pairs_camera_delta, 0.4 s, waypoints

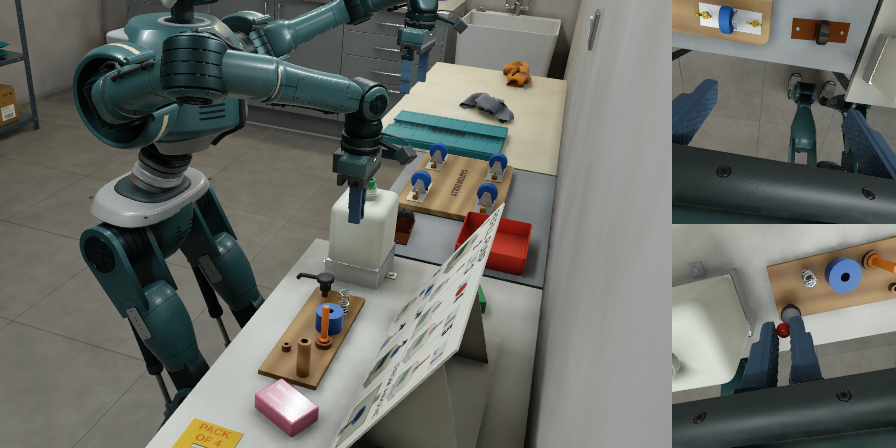R 36 -17 1154, -5 89 45, -31 42 -85, 12. L 173 -317 1456, -7 89 46, -40 40 -83, 110. Base. Camera 707, 7 -89 -46

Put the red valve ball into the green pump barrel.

R: position x=+13 y=-71 z=+31 rotation rx=-0.1 ry=+0.4 rz=+0.0 grip=-2 | L: position x=-1 y=+0 z=+0 | base forward=+0 left=+0 turn_left=+0.0
